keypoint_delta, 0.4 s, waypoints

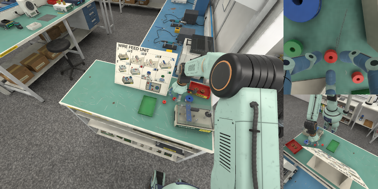R 236 667 452, -1 100 0, -85 -1 -53, 33, tips 0 -24 147, 21 13 147, -21 12 147. Base. Camera 1525, 0 82 58, 100 0 0

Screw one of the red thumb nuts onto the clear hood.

R500518500500501500500501501t500499500i501500500m500500500 B499500500
